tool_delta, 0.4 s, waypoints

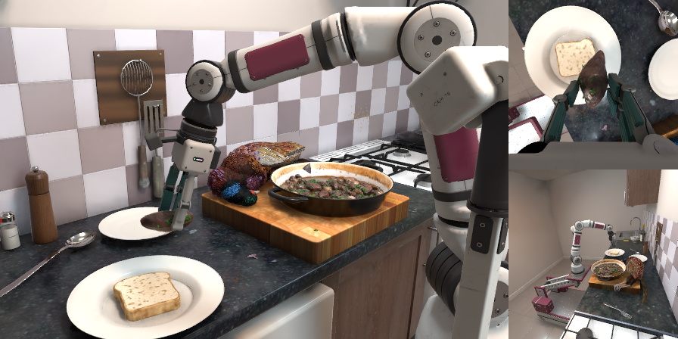R -143 309 750, -29 96 -2, -36 -9 93, 48. Camera 1370, 0 29 96, 100 0 0

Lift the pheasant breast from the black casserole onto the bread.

R537464562502502495495
